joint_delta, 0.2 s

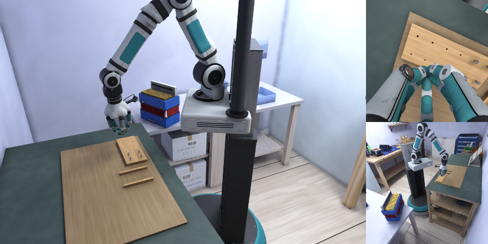R joints -28 18 123 -8 44 -55, 431 172 943, -4 -12 -99, 2 99 -13, 3, tips 0 -9 147, 9 -3 147, 6 8 147, -6 8 146, -8 -3 147. Torso joints 693. Base. Camera 38 1203 1510, 10 -89 -44, -99 -11 -1

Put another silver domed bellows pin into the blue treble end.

R555559452409550505497t500511494i483505490m491487490r509487490l517506488 B500500500
